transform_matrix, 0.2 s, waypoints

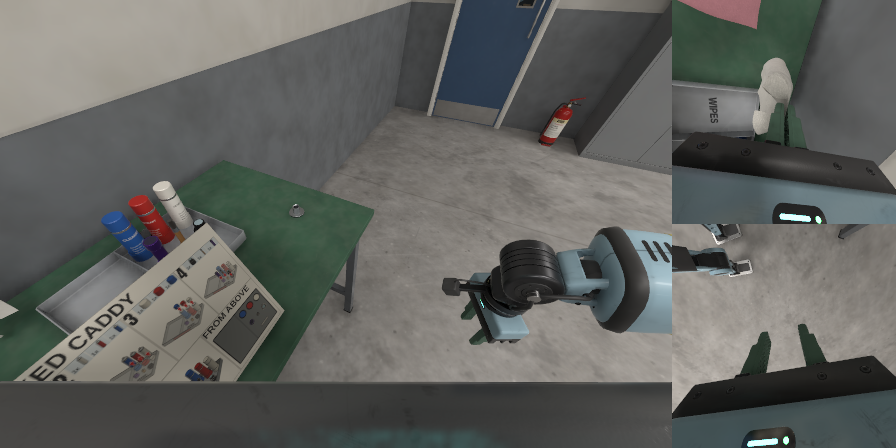R 307 -278 122, 2 0 -100, 100 1 2, 39. L 306 768 293, 14 31 -94, 40 85 34, 3. Base. Head 0 46. Camera 97 0 640, 70 0 -72, 0 -100 0
right matrix: -0.008 1.000 0.016 0.307 1.000 0.008 0.004 -0.278 0.003 0.016 -1.000 0.122; gripper: 0.039
left matrix: -0.906 0.401 0.137 0.306 0.424 0.852 0.308 0.768 0.007 0.337 -0.941 0.293; gripper: 0.003
base: 0.000 0.000 0.000
head: 0.002 0.799

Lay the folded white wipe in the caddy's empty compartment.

right matrix: -0.008 1.000 0.015 0.307 1.000 0.008 0.003 -0.278 0.003 0.015 -1.000 0.122
left matrix: -0.906 0.401 0.137 0.301 0.424 0.849 0.316 0.774 0.011 0.345 -0.939 0.272; gripper: 0.004
head: 0.000 0.799
